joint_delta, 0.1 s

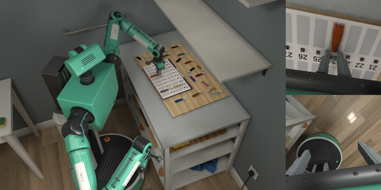R joints 47 51 -42 132 77 -116 67, 425 -253 104, 1 -1 -100, -1 -100 1, 110. L joints 54 110 -78 127 87 -66 -123, 301 541 35, -1 -1 -100, -63 78 0, 17. Torso joints 546. Base. Camera 689 -875 1389, -24 64 -73, 96 28 -7

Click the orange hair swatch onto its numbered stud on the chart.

R498501500501499501500500 L501502502501503497499483 B500500500
